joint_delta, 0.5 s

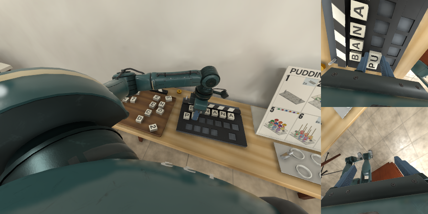R joints 89 78 -66 132 -74 106 -124, 307 -300 246, 0 1 -100, 0 -100 -1, 110. L joints 56 40 -62 97 65 -99 -12, 471 204 47, -1 2 -100, -87 -49 0, 33. Torso joints 431. Base. Head 45 47. Camera 86 56 508, 48 48 -74, 70 -71 0

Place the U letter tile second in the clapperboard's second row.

R500499500499500500500500 L485496492487485521494495 B500500500
